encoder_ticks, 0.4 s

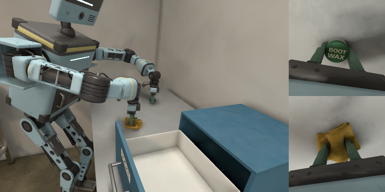R joints 105 8 -104 89 -98 76 -106, 449 14 22, 0 -2 -100, -15 99 -2, 45. L joints 108 54 -107 88 -92 69 -137, 521 367 20, -1 0 -100, -14 99 0, 54. Torso joints 436. Base. Camera 653 -749 500, -16 92 -37, 98 20 5
3244,2143,863,3061,930,2909,844,45,3279,2662,826,3047,997,2831,489,54,436,0,0,2048

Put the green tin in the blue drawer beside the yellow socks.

3237,2144,860,3052,924,2898,836,26,3279,2660,826,3044,998,2831,487,44,435,0,0,2048
